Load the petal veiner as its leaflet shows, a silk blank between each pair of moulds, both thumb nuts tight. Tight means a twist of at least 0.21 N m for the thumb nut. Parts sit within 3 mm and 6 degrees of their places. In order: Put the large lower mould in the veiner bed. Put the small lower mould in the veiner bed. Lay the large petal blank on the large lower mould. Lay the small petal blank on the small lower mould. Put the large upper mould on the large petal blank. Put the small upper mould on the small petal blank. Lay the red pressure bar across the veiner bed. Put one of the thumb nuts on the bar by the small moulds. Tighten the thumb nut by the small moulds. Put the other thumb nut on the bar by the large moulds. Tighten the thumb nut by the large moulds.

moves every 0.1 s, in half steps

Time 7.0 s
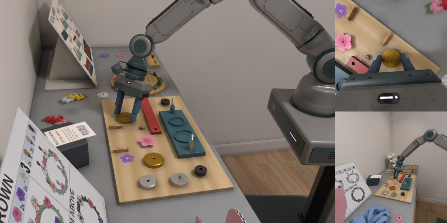C530 R473636480480594471417500557055e555529507

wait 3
R504480498500502500500
R514460492500506500500
R538448478500514500500
R564454465500522500500
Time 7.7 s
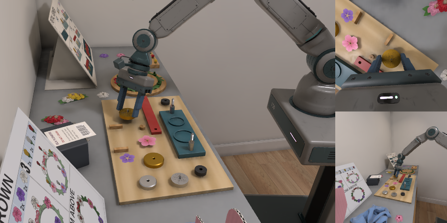C530 R476630478479594472420500560055e560524505

R583468453500530500500
R593482447500534500500
R597494447500538498500
R595496447500538498500
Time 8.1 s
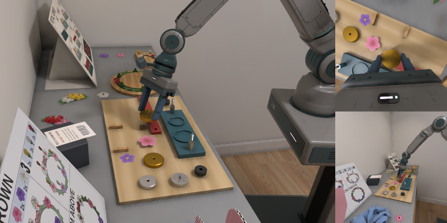C530 R494626468473594478436500577055e573511495

R595498447500536500500
R593498447500534500500
R583500455500528500500
R566502463500520500500e553484441
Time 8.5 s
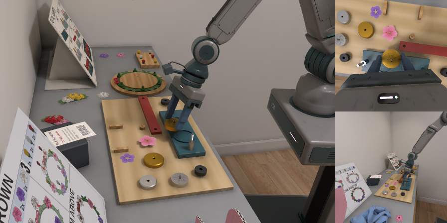C530 R511626459469594484454500589055e586503482

R544510477500512500500
R524514486502506500500
R510510496
hold
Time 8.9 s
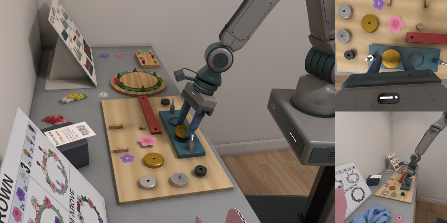C530 R519628454468594487462499592055e590503475

hold
hold
hold
R500500502
R502502504
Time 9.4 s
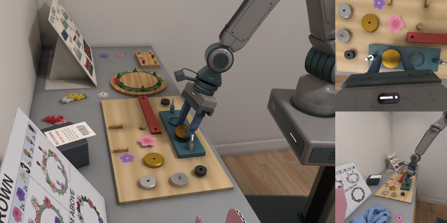C530 R519628454468594487462499592055e589503475

R502504504e496502498
R502508502e496504494
R500510500e494506494
R500510500e492506498
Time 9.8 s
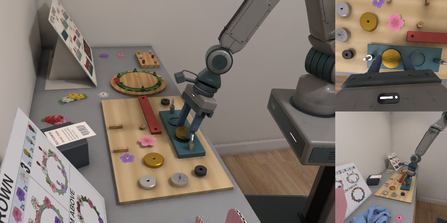C530 R519630455468594487462499592055e588504475

R500508502e492504500
R502510502
R502508500
hold
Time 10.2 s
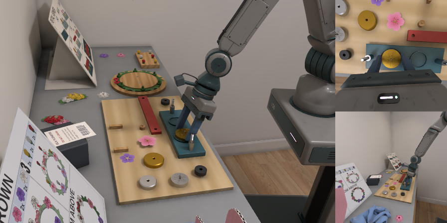C530 R519632455468594487462499592055e587505475

R500498500
hold
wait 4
R500500500500500500510
hold
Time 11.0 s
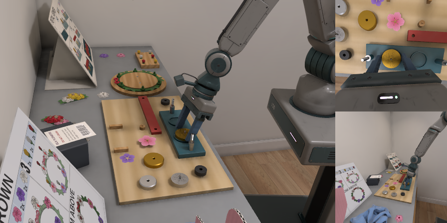C530 R519632455468594487461499592065e587505475

hold
hold
R502492500
R502470500
R500448500
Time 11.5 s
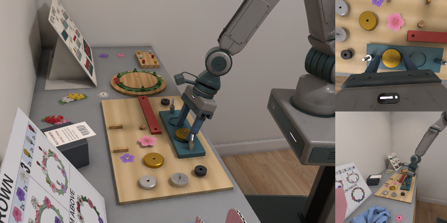C530 R519630455468594487462499592065e589504474

R500436500
R500440494
R498456476500498500500
R495474454500492498500
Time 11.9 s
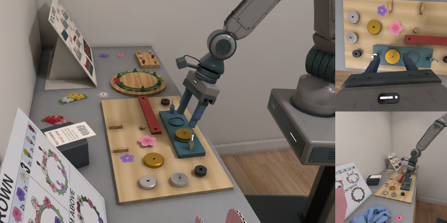C530 R519618453468594487461500592065e598500474

R491490426500484498500
R489498404500478500500
R489502390500474500500
R489506388500470500500
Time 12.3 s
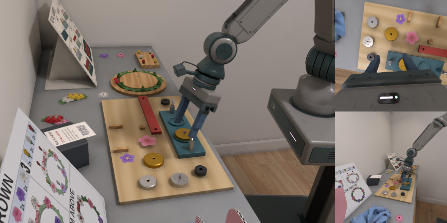C530 R518617438470594483451500587065e596503467

R489512390500470500500
R489520396500472500500
R491534410500476498500
R493542434500482500500e462536474
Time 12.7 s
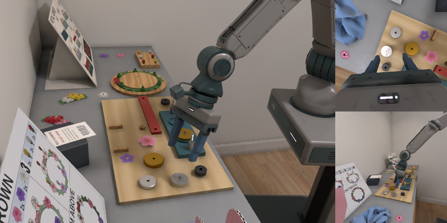C530 R515621414475594478433500574065e590510458

R496542464498490500500e468528486
R498532484498494500500e478518494
R500518496
hold
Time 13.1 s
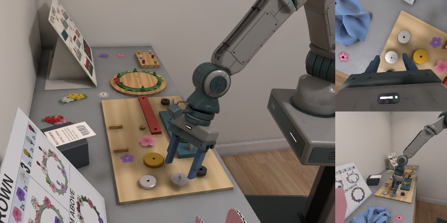C530 R515628409477594476429500570065e586514455

hold
hold
hold
R500516500
R502530502
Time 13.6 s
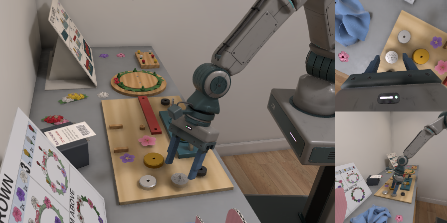C530 R515629409477594476429500570065e585515455

R502538502
R502530502
R502522500
R500514500
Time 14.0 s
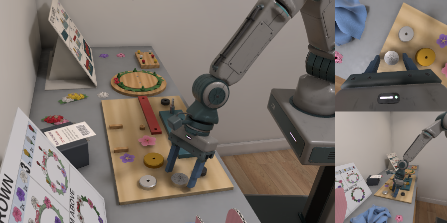C530 R515635409477594476429500570065e582517454

hold
hold
hold
R500500500500500500470
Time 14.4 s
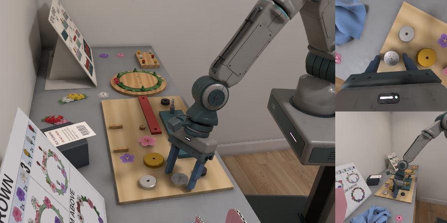C530 R515636409477594476429500570065e582518454

hold
hold
hold
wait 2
R502478502
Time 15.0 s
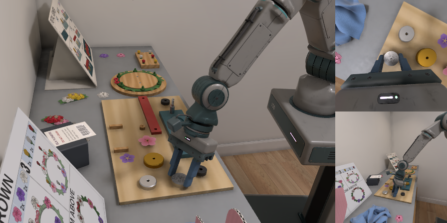C530 R515636409477594476429500570043e582518454

R502456508
R500436528
R499432550
R497438576
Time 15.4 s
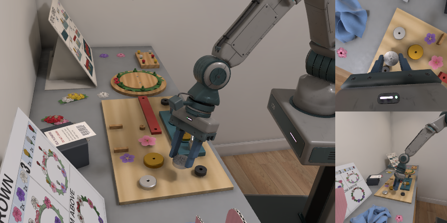C530 R515624416476594476429500570043e587511459

R499452592
R499468604500502500500
R499478606
R499488608
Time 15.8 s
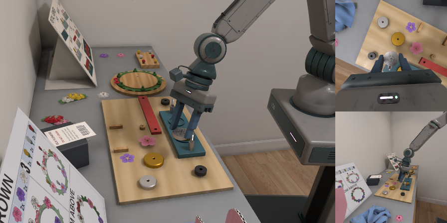C530 R515617437476594476430500571043e590504472

R499494608
R499500610
R499504610
R499514606
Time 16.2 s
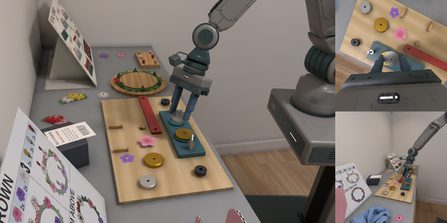C530 R514618459476594476429500571043e590501484

R501526600
R501540580500502498500e471510546
R499548558
R500546532
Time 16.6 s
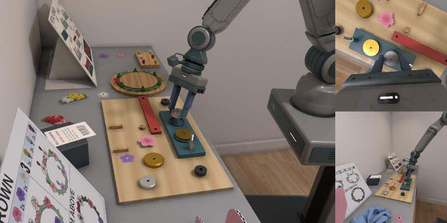C530 R514626474477594476430501572043e585502493

R500536512
R500518502
hold
hold
hold
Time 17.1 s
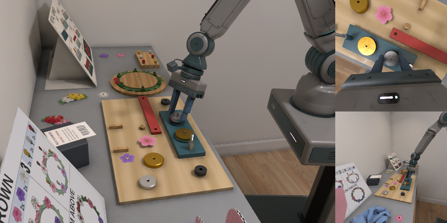C530 R514629475476594476430500572043e582504495

hold
R500500500
R500502500
R500504500
R500506502
R500508502
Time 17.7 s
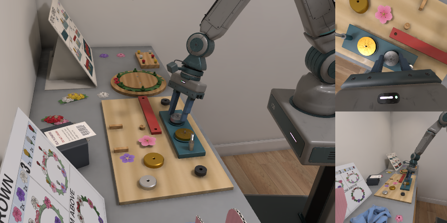C530 R514630475476594476430500571043e581505495

R500508500
R500508500
R500508500
R500508502
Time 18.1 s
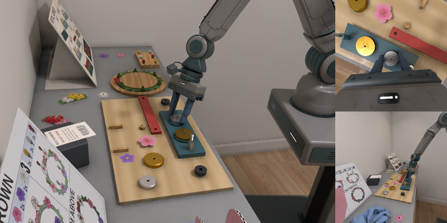C530 R514631475476594476430500572043e580505495

R500506500
R500500500
hold
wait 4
R500500500500500500510
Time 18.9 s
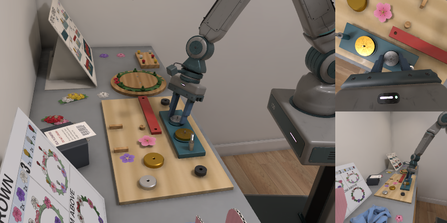C530 R514632475476594476430500572043e579506496

hold
hold
R498486498
R496468494
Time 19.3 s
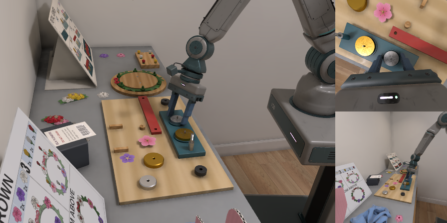C530 R514632475476594476430500572053e580505495

R480462478500506502500
R461472454500510500514
R441486433502516500500
R431496421502518500513
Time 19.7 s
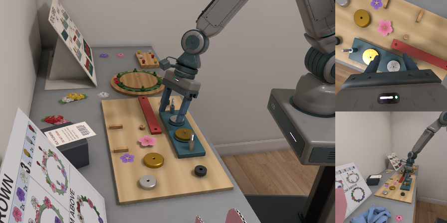C530 R507626467475594478435500576067e581505487

R433500421500520500500
R439500427500516500500
R453500443500512502500
R466500460500508502500
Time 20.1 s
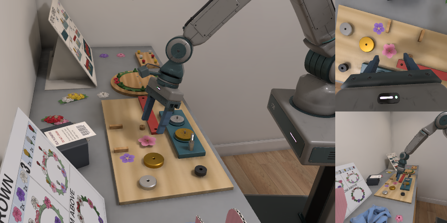C530 R496626453473594481443500582070e576512473

R480500478
hold
hold
hold
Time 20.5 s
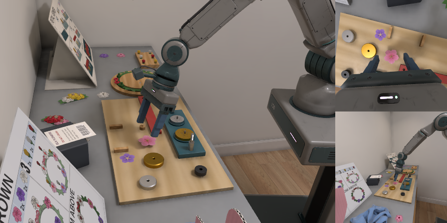C530 R492626449472594482446500584070e576514471

hold
R500520498500502500500
R498538496
R498548498500502500500
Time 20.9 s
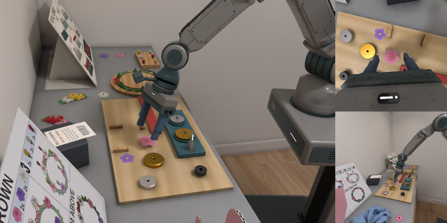C530 R492628449472594482446500584070e574516470

R498538500
R502526502
R500516500
hold
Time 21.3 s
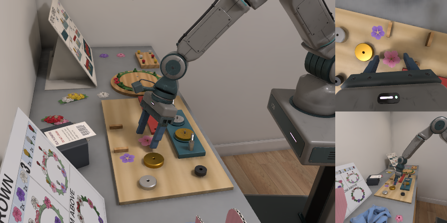C530 R492635449472594482447500585070e571519470

hold
hold
R500500500500500500476
hold
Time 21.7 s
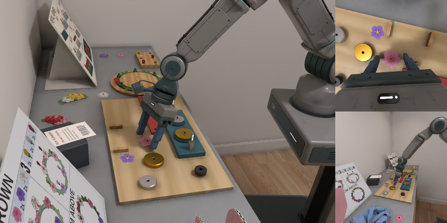C530 R492636449472594482447500585053e571519470

hold
hold
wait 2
R502478500
R508458502
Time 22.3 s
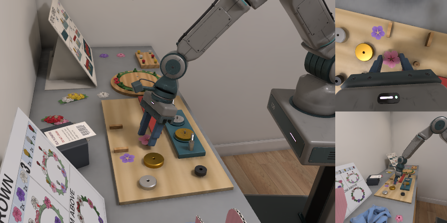C530 R492635449472594482447500585049e571518470

R528450506
R550458513
R576468517
R594480521
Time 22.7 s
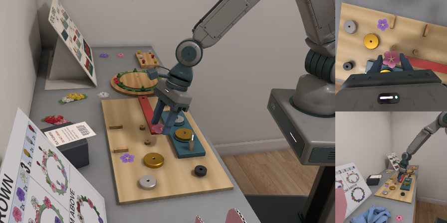C530 R504625451471594482447500585049e581510472

R596492521
R582500517
R554510511
R530516506
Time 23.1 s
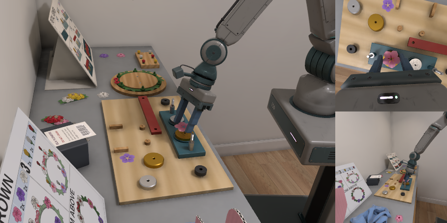C530 R518625454471594482447500585049e590503477

R510514504
hold
hold
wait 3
R502502498
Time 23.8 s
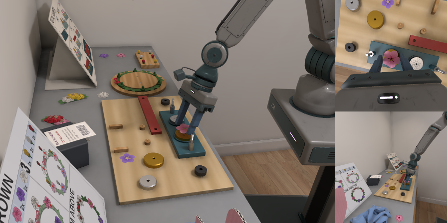C530 R519627455472594482447500585049e589503477

R502506498
R502510500
R500512502
R500512500
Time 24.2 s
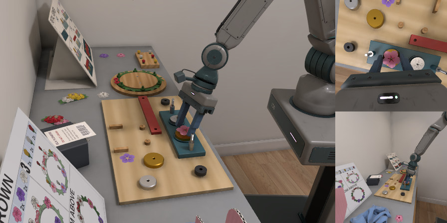C530 R519629455472594482447500585049e588503477

R500512500
R502512500
R502510500
hold
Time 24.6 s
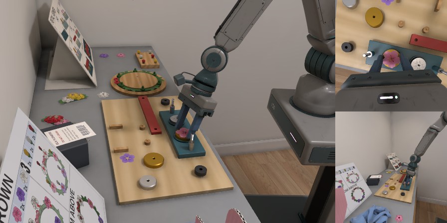C530 R519631455471594482447500585049e586504478

R500500500
hold
hold
hold
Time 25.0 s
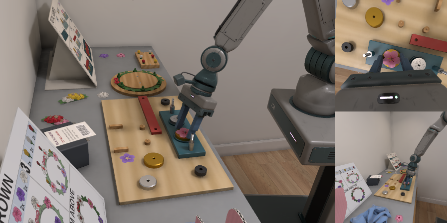C530 R519631455472594482447500585049e586504477

hold
hold
R500500500500500500510
R502500500
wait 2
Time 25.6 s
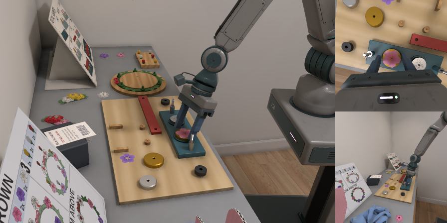C530 R519631454472594482447500585059e586504477

hold
R498488498500498500500
R496474498500496500500
R480470488500486500500
R460480474500472500497
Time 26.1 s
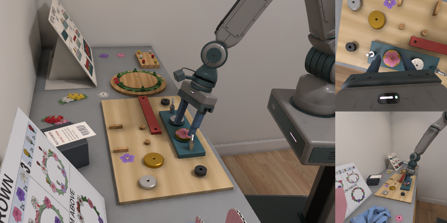C530 R519627454472594482445500583059e588503477

R436494459500452500500
R423500449498434500495
R419500447498422500500
R421500447498418500497
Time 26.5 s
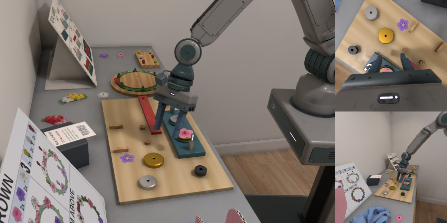C530 R504626444483594471414500552053e576511479

R423500447498418500500
R423502447498418500500
R427510451498428502500
R434518455498440502500
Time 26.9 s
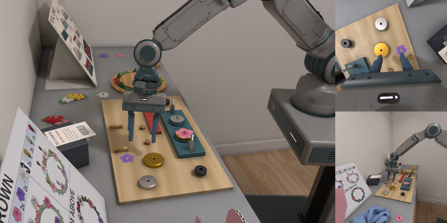C530 R488626434501594466400500498050e560527479

R452524469498458500500
R472528482498474500500
R488520494498488500500
R496508498
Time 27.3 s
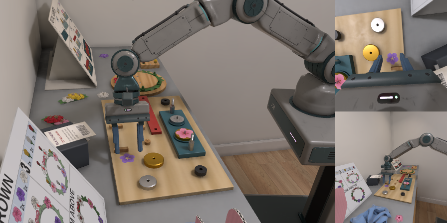C530 R482631429509594466403500476050e552540477

hold
R500500498
hold
hold
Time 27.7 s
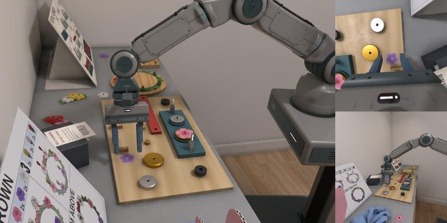C530 R481632429509594466403500476050e551540477

hold
R500502500500500500497
R500506502
R500508502
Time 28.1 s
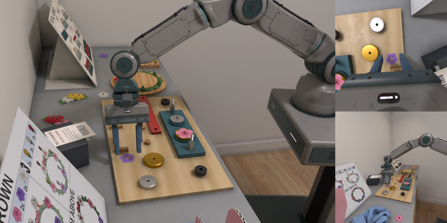C530 R481632429509594466403500476047e551540477

R500510502
R500510500
R500512500
R500510500
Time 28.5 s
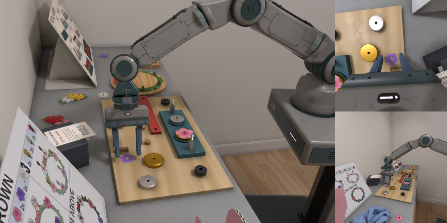C530 R481635429509594466403500476047e551542477

R500510500
R500510500
R500510500
R500508500
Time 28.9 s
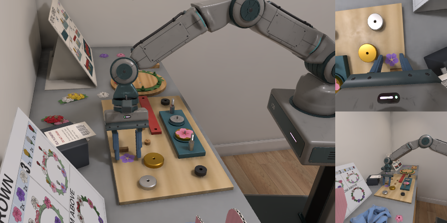C530 R481636429509594466403500476047e550543477

R500506500
R500506500
R500508500
R500508500
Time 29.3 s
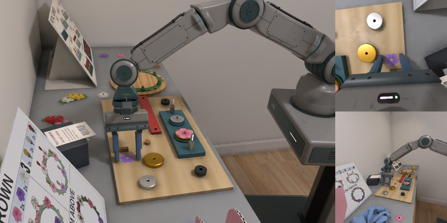C530 R481637429509594466403500476047e550543477

R500510500
R500500500
hold
hold
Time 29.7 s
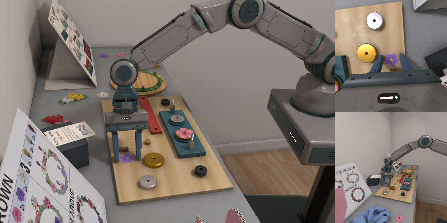C530 R481637429509594466403500476047e550543477

hold
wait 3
R500502502500500500497
R500502502500500500496
hold
